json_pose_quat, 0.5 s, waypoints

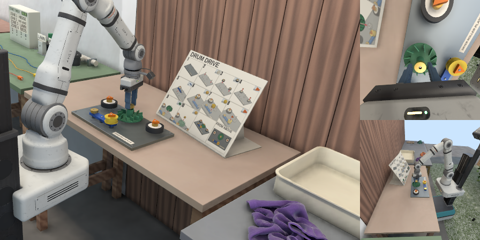R 504 15 71, 0 0 -100, -98 -20 0, 39. Camera -731 -1004 706, 78 49 -39, 56 -82 11
{"arm": {"position": [0.504, 0.015, 0.071], "rotation": [0.001, 0.776, -0.631, 0.001], "gripper": 0.039}}

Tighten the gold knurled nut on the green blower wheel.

{"arm": {"position": [0.504, 0.016, 0.071], "rotation": [0.001, 0.990, -0.143, 0.001], "gripper": 0.000}}
